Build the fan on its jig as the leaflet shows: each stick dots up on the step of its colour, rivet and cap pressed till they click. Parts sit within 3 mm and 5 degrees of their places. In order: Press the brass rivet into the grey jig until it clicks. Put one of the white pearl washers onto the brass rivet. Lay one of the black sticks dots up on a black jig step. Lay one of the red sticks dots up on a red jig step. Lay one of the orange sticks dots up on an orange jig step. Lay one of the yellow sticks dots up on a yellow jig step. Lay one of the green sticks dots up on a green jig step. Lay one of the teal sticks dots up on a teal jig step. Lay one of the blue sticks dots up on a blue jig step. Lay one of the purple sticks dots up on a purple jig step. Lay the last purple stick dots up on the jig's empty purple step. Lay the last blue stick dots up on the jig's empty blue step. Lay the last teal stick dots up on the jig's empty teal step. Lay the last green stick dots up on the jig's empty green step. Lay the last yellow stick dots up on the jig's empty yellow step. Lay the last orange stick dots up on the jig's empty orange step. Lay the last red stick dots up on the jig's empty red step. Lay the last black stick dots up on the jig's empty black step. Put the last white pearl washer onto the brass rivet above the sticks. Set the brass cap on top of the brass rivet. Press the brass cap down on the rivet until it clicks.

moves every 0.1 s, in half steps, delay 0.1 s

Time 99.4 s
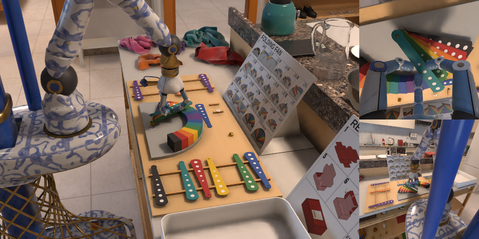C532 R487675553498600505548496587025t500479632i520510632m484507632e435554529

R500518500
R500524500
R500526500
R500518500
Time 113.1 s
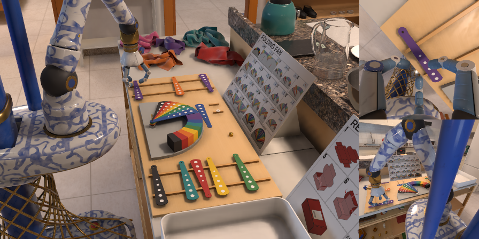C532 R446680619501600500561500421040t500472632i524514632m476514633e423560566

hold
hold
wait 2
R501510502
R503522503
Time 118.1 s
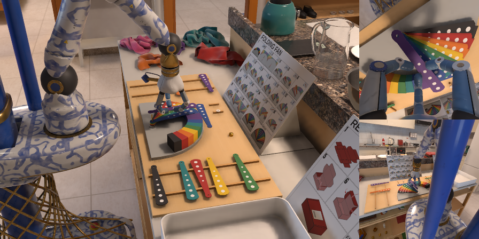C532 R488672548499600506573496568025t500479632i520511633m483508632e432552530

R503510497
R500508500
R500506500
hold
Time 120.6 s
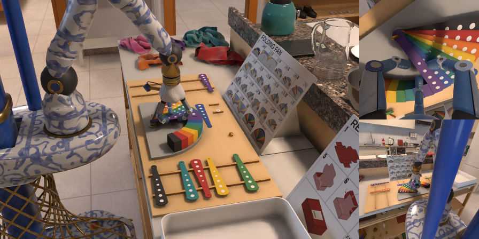C532 R489680547500600507573495568038t500472633i523513633m477513632e438555530

R505472509500494500500m499500500
R514460533500482500500
R527456560499468498500
R542468591497454497500i500500501
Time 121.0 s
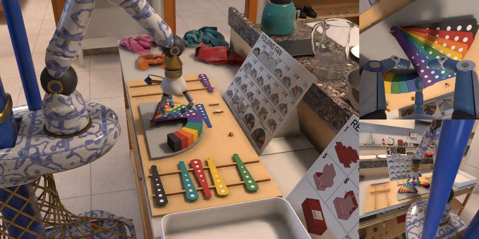C532 R491673552500600506566495575041t500472633i525514632m475514633e435554530

R552488611497444497500
R557498620499440496500
R558500621499438496500
R556500622498438494500
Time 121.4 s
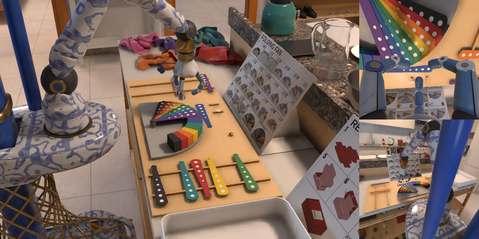C532 R502670576500600504529496596041t500472633i525514633m475514633e444559537

R557502624498438494500
R556502622499438496500
R556502622499438496500
R555508620499438496500
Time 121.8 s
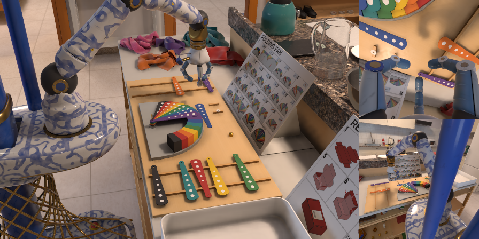C532 R514670603500600502482499598041t500472633i525514633m475514633e458573550

R554518617499442496500
R547536598499452496500
R537550576500460496500
R521542545501476497500
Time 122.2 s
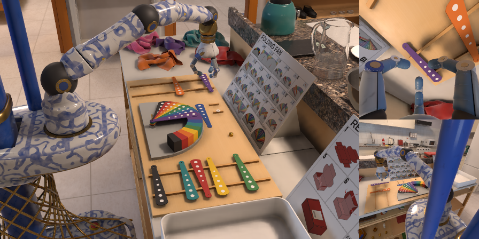C532 R524675627501600500445501583041t500472633i525514633m475514633e467596567

R510526520501490497500
hold
hold
hold
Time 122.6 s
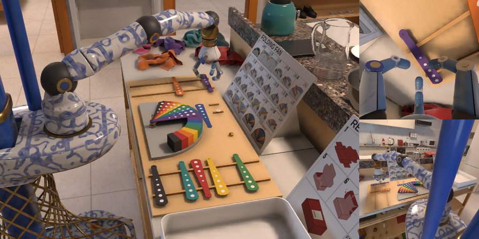C532 R526680631502600500439501579041t500472633i525514633m475514633e468608573

R502500499
hold
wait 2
R498512501
R496524501501500502500
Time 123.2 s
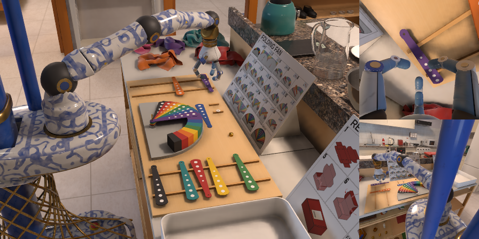C532 R526680631502600500439501579041t500472633i525514633m475514633e468608573

R498528501
R498526501
R498520501
R500512500
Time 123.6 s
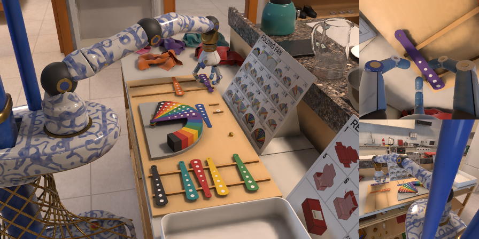C532 R526686631501600501439500579041t500472633i525514633m475514633e469610573

hold
hold
hold
Rt500505500i495497500m504498500
hold
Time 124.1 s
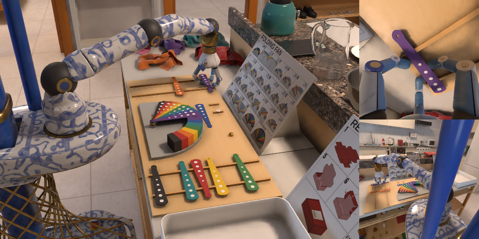C532 R526688631501600501439500579041t500472633i525514633m475514633e469611573

Ri495497500m504498500
Rt500503500i495497500m504498500
Ri500500499m504498500
Rt500503500i500500499m504498500
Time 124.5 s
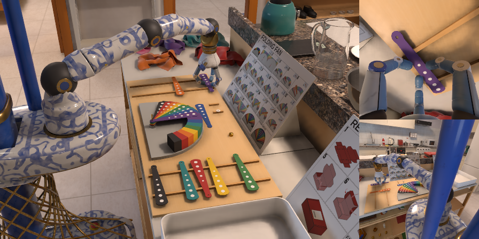C532 R526687631501600501439500579031t500477633i520512634m480512633e469610573

Rt500504500
Rt500502498i493496497m504498497
R499492496500502500500m504498497
R495478493500504500500t500501498i492495496m505498497
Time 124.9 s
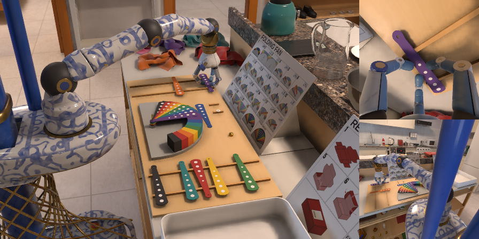C532 R526687631501600501439500579027t500479632i520512633m482509632e469610573

R490454480500512500500i493497497
R481426460501524502500m504499499
R467420435503536501500i493497497
R455436414503548501500
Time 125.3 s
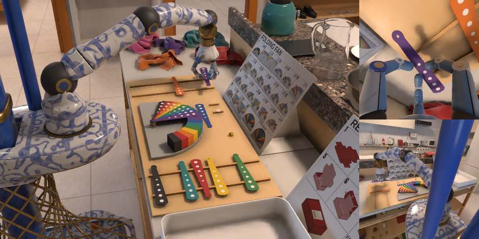C532 R523676625502600501450500587026t500479632i519510633m483508632e467598568

R447460396501558504500
R440482386501564504500
R438494378502570506500
R437498376502570506500
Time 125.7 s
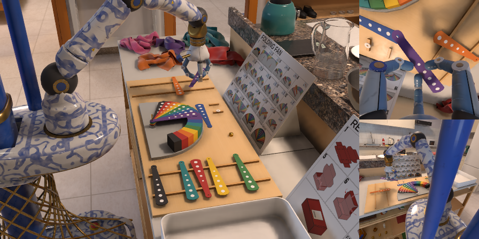C532 R511669602502600503492497600025t500479632i519510633m483508632e458573552

R440500377502570506500
R438500378500570506500
R438498378500570506500
R438500380502568506500
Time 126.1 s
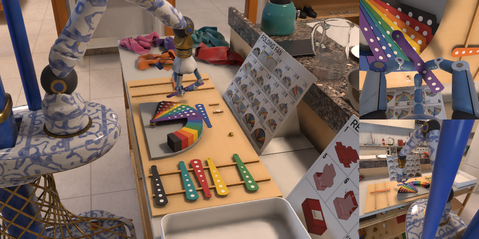C532 R498668575501600505544495589025t500479632i519510633m483508632e443559539

R442504389502564506500
R451510403500556506500
R465512428500542504500
R482512462500522504500
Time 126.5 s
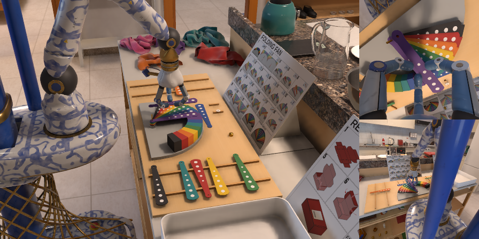C532 R487670552501600506579495561025t500479632i519510633m483508632e430552531

R493510488499508503500
hold
hold
hold
hold
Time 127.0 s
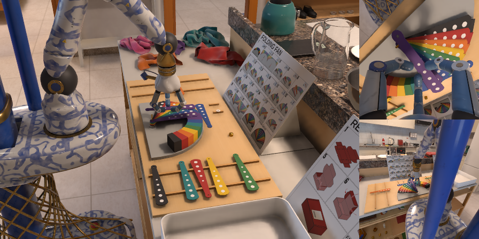C532 R485672549500600506583497556025t500479632i519510633m483508632e429552530

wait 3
R507500491
R515502482502498499500
R516506481
R515508484
